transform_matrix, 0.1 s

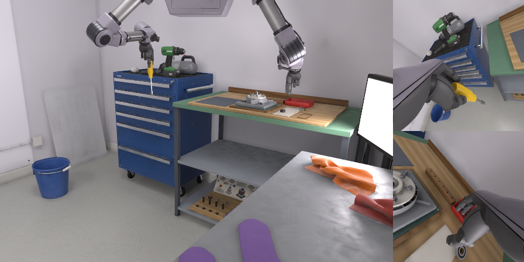R 415 -448 952, 0 1 -100, 100 -2 0, 63, tips 16 9 125, 24 87 126, 5 87 126, -11 40 66, -27 38 59. L 321 361 1088, 0 0 -100, -98 -17 0, 20, tips 15 -28 124, 22 -63 125, 5 -63 125, -12 -43 56, -28 -40 50. Base. Camera -1446 -301 1243, 94 20 -29, 21 -98 1
right matrix: 0.023 1.000 -0.003 0.415 1.000 -0.023 0.006 -0.448 0.006 -0.004 -1.000 0.952; gripper: 0.063; thumb: 0.016 0.009 0.125; index: 0.024 0.087 0.126; middle: 0.005 0.087 0.126; ring: -0.011 0.040 0.066; little: -0.027 0.038 0.059
left matrix: 0.174 -0.985 -0.001 0.321 -0.985 -0.174 -0.002 0.361 0.002 0.002 -1.000 1.088; gripper: 0.020; thumb: 0.015 -0.028 0.124; index: 0.022 -0.063 0.125; middle: 0.005 -0.063 0.125; ring: -0.012 -0.043 0.056; little: -0.028 -0.040 0.050
base: 0.000 0.000 0.000

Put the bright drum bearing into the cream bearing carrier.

right matrix: 0.239 0.971 -0.001 0.393 0.971 -0.239 -0.002 -0.494 -0.002 0.000 -1.000 0.943; gripper: 0.055; thumb: 0.015 0.012 0.124; index: 0.024 0.084 0.126; middle: 0.005 0.082 0.126; ring: -0.012 0.041 0.065; little: -0.027 0.037 0.059
left matrix: 0.175 -0.985 -0.001 0.321 -0.985 -0.175 0.000 0.361 0.000 0.001 -1.000 1.088; gripper: 0.006; thumb: 0.021 -0.066 0.108; index: 0.020 -0.041 0.116; middle: 0.005 -0.047 0.118
